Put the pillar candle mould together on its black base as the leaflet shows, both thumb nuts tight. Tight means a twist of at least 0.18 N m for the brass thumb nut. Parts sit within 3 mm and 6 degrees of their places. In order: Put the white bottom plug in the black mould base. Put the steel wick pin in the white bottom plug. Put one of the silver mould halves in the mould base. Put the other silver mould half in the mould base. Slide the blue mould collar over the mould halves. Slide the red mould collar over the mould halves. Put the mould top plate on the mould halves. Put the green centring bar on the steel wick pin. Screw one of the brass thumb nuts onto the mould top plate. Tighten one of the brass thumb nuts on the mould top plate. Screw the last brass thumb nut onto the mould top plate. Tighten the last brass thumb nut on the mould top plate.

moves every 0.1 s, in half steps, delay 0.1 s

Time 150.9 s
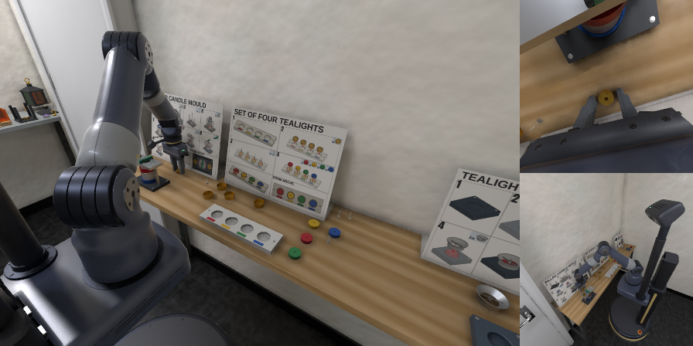C530 R415630478500600500423500563039e419512418

hold
R502498498500500500461
hold
hold
hold
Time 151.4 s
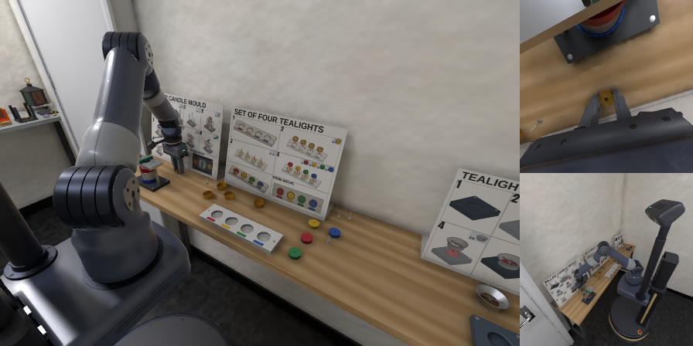C530 R415630478500600500423500564027e419512418

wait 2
R500484498
R500468498500496500500
R498454492500478502500
R495448486500458502500
R493444484500438500500
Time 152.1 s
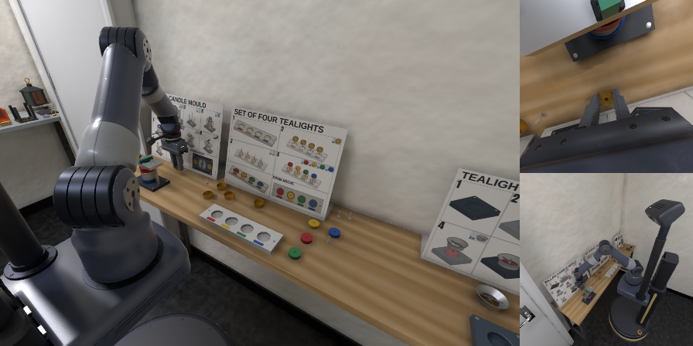C530 R415625478500600500419500559026e419509416

R491446480500426500500
R489448479498422500500
R489448479498420502500
R491448476498418502500
R491452478500420502500
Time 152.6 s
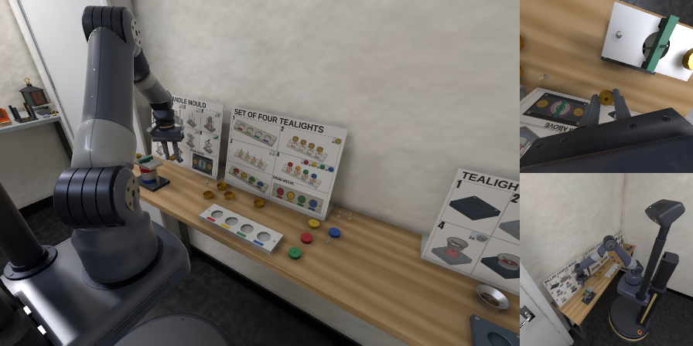C530 R412610473500600500400500495026e418500407

R491454478500418500500
R491460478500420500500
R489464479498420500500
R491470478498420502500
R491474478498418502500
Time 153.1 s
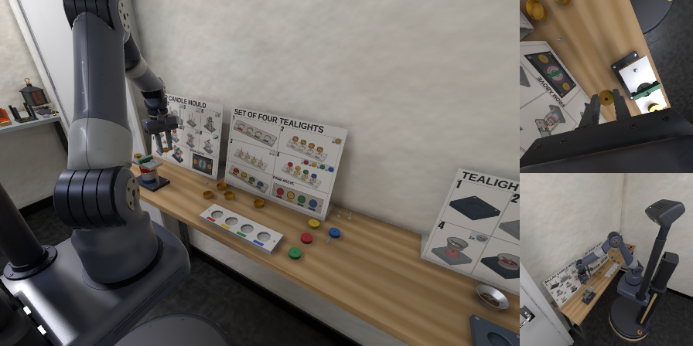C530 R409599468500600500431500428026e417493398

R491478478500420502500
R489484479500420500500
R489490479500420500500
R491496478500420502500
R493500476498418502500
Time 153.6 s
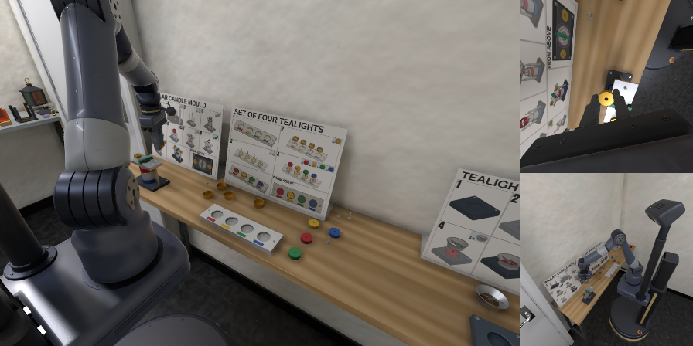C530 R406594462500600500499500400026e417489392

R491504476498418500500
R489508479500418500500
R491508478500420502500
R493508478500420502500
R491508478500422502500
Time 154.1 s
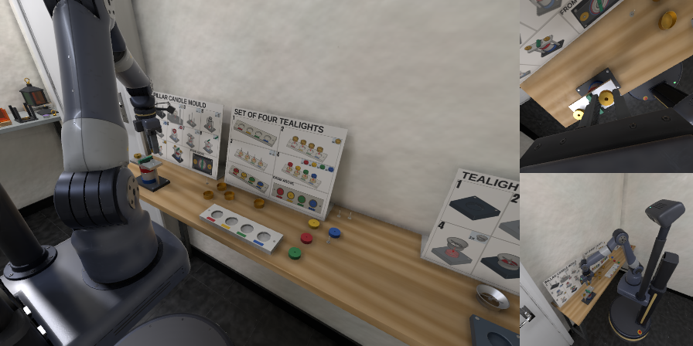C530 R403596457500600500568500427026e416488390

R491510480500428502500
R493514484498444500500
R495518488498462500500
R498520494500480500500
R502516496
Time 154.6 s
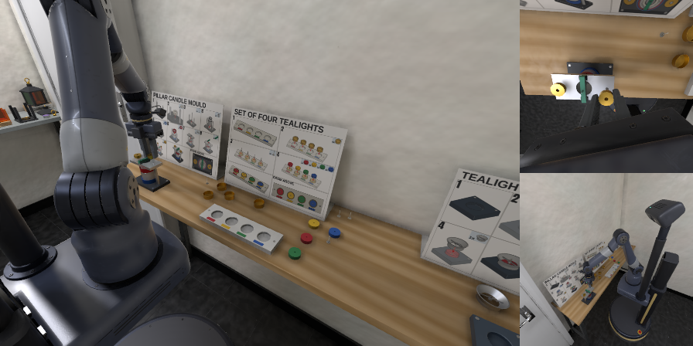C530 R401600452500600500597500476026e414488389

R502508498
R502502498
hold
hold
R502498498500498500500
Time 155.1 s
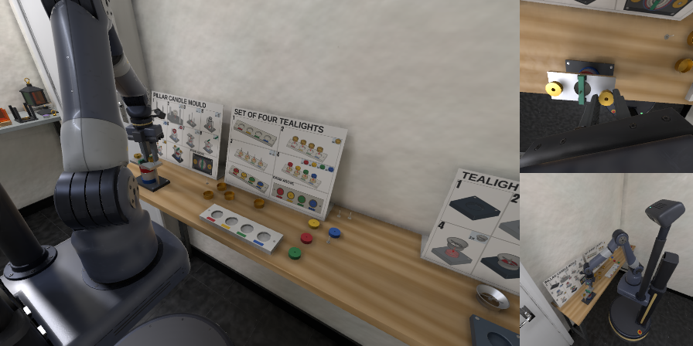C530 R401602452500600500598500479026e414488390

hold
hold
hold
R502502500502500502500
R504504502
R504506500502500502500
